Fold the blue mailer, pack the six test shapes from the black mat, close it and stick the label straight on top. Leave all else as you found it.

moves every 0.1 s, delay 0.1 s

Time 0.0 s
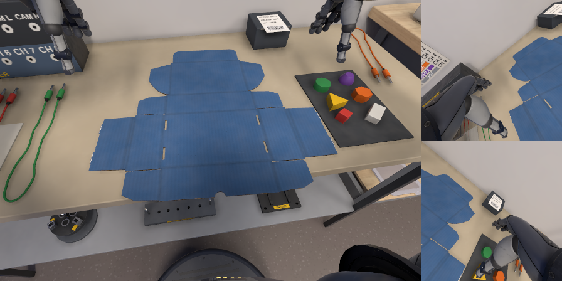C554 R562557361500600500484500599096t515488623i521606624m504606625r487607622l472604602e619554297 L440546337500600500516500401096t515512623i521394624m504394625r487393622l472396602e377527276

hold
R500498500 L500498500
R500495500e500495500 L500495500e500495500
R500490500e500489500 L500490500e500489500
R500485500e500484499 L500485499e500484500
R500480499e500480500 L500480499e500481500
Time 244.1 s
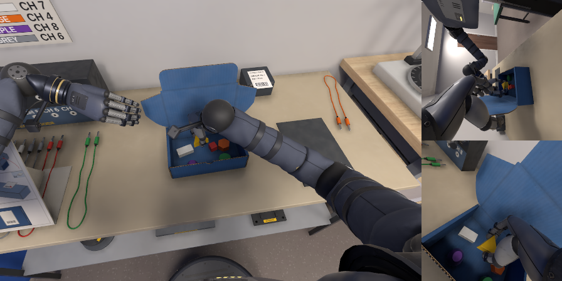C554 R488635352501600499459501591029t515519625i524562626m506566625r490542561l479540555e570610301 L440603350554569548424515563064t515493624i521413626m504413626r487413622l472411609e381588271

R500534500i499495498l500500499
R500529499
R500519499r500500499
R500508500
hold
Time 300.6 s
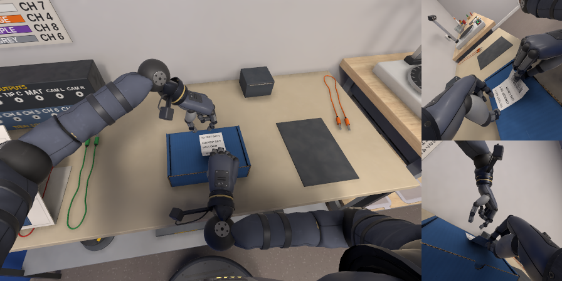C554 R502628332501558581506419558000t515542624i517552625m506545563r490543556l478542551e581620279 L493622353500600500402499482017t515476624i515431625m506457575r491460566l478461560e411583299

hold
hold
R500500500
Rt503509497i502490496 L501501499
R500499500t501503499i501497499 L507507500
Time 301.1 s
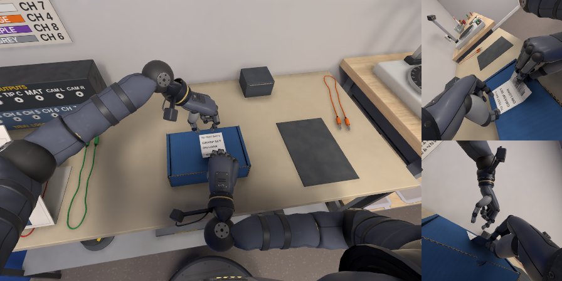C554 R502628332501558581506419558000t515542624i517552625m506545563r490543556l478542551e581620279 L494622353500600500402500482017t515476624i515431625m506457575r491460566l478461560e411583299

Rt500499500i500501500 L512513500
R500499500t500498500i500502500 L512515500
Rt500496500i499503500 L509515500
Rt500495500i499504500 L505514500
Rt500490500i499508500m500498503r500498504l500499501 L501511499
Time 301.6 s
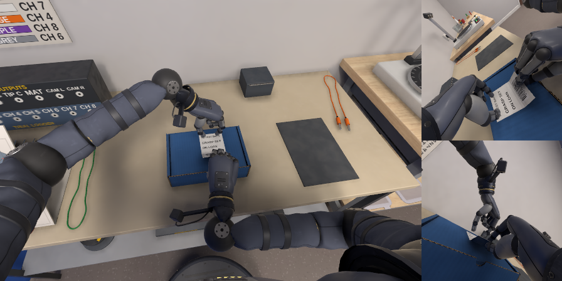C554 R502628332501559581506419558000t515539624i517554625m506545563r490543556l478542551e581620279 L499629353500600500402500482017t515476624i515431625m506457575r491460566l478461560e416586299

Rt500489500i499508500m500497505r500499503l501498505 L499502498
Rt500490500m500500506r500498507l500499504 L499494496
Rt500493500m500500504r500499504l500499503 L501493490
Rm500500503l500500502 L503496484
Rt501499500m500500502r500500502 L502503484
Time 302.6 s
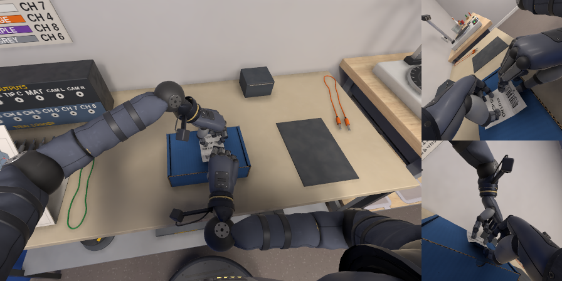C554 R502628333501558581506419558011t515527625i515563625m507543572r490541565l478540558e581620280 L500631347500600501402500482017t515476624i515432625m506457575r491460566l478461560e413589297

Rm500501502r500499501 Li500498501
Rt500502499 Lt501496500i501502500m500500499
Rt500502499l501499501 Lt501491499i501507499m500500497r499500498l500500498
Lt501486497i501512497r500500497l501500497
R500500498 Lt501487497i501511497m500500497
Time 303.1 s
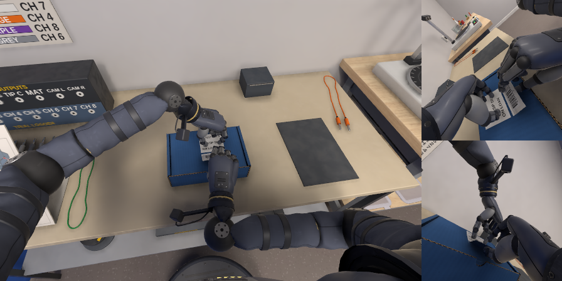C554 R502628333501558581506419558008t516530624i515563625m507544574r490540566l478539559e581620280 L500631347500600500402500482016t515476624i516433625m506456573r490460565l478461559e413589298

R501499494t499501500 Lt501490498i501504499m500500497r500500497l501499497
R502499491 Lt500503501i499489502m500500502r500500502l500500502
R502499489 Lt498509503i498488503m500500502l500500502
R501499488e500501498 Lt497512503i498486503r500500502l500501503
R501498488t500503499 Lt496511503i498487503m500500502r500500502
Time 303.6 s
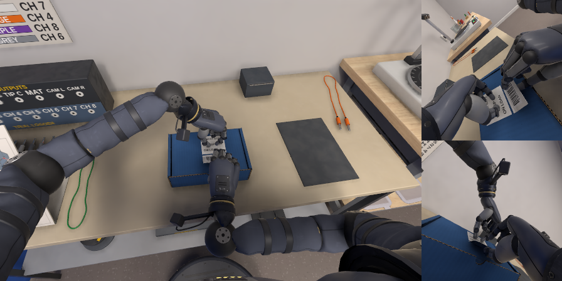C554 R503628329501558581506419558009t515529625i515563625m507544574r490540566l479539560e582621278 L500631346500600500402500482008t518470623i516437624m507457573r490460565l479461558e413589297

R503497488 Lt495511502i498488502l500500501
R506497489t500501500 Lt495511502i498488502
R512495491t500499500e511501484 Lt495512502i498488502
R518492492e518499481
R517492493 Lt495512501
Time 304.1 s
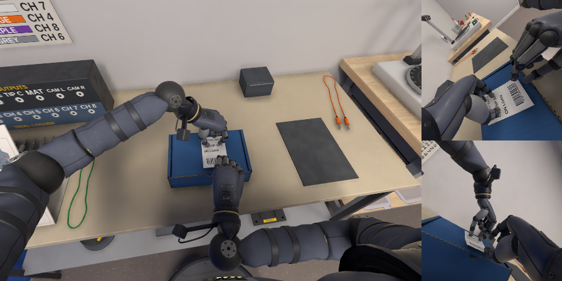C554 R507625323501559581506419558007t515531624i515563625m507544574r490540566l479539560e587621272 L501631346500600500402500482014t516473625i515431625m507457574r490460566l479461560e413589298

Li499491501
R501500502 Lt496511500
Lt496510500i499492501
R500501502
Lt498506501
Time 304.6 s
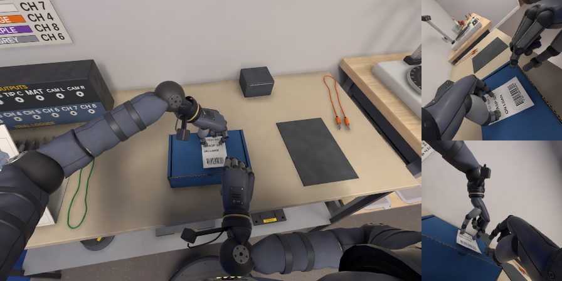C554 R510623321501558581506419558008t515530624i515563625m507544574r490540566l479539560e589620272 L501631347501600500402501482021t513480625i515429626m507457574r490460566l479461560e413589298

Lt499504501
R501502503 Li499494501
Lt500503500
R500501503 Lt500502500
Lt500501500
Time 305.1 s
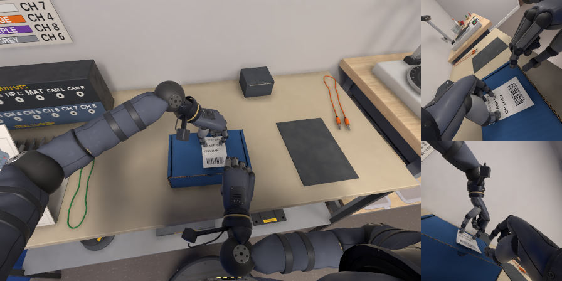C554 R510624322501558581506419558008t515530624i515563625m507544574r490540566l479539560e589620272 L500631347501600500402501482022t513480625i515429626m507457574r490460566l479461560e413589298

Li498495500
R501500503t500495500i500505500 Lt501499500
R508497511497499500500t500487500i500513500 Li499496500
R516494520495497500500t500479500i500521500 Lt501498500
R520493524495496499500t500482500 Lt502498500i499498500
R520493523494496499500 L499510501t502497500
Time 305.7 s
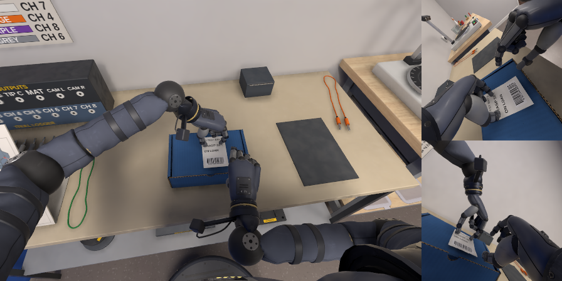C554 R516622328499563578504422563035t515513624i515582625m507544574r490540566l479539560e597615275 L500631347500600500402500483022t514479625i515428625m507457574r490460566l479461560e413589298

R519493524494496499500i500504500e525475512 L500506497499501500500i499499501e498499500
R518493526495496499500e524473513 L502500493499503500500t502496500i499500501
R519492526495497499500 L503495489500504500500t503496500i500501501
R519492524494497499500 L504490488500504500500t500499500i500502500
R519492521495496499500 L503489487i501503499
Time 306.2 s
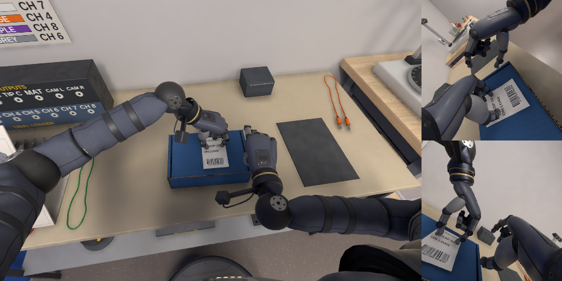C554 R526618340495571570498429571042t515508624i515586625m507544574r490540566l479539560e610600279 L501629342500600500401500487018t516475625i514428626m507457574r490460566l479461560e412587297

R517493518496497499500 L501493488i501503499
R509496510497498499500 L500498493
hold
L500500500500500500500
L500500500
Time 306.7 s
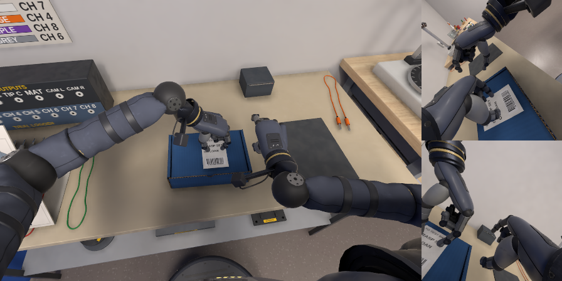C554 R530616345493574567494433574042t515508624i515586625m507544574r490540566l479539560e615593280 L502627339500600500401500488017t515476625i515430625m507457574r490460566l479461560e411587297

R502499501 L500499498
R509495509498498500500 L500498493
R517491518495496499500 L500497487
R528488521492495498500 L502501483
R535487518491494498500 L502507483
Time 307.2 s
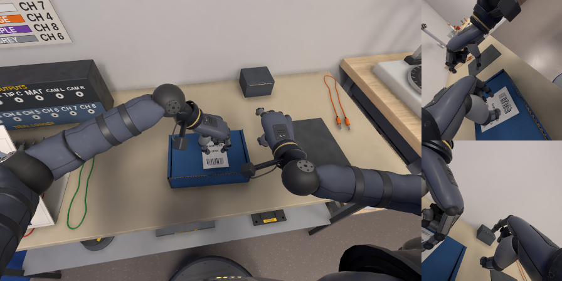C554 R538613351492579561489438578042t515508624i515586625m507544574r490540566l479539560e622582279 L502626334500600500401500488017t515476625i515430625m507457574r490460566l479461560e409588295

R524490510494496499500 L501511489
R509496503 L500512496
L499510500
L499507501
R499500500 L500503500
